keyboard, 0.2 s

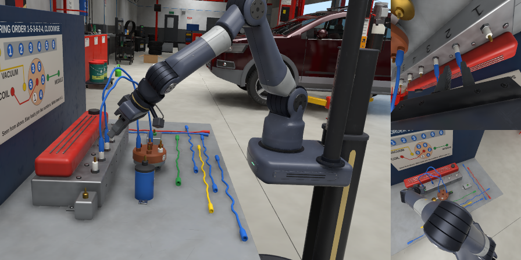R -216 304 1006, -60 77 21, -32 1 -95, 23. Base. Camera 1293, 2 27 96, 100 -6 0

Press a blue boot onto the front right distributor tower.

> d37 r28 w12 k1 e6 l3
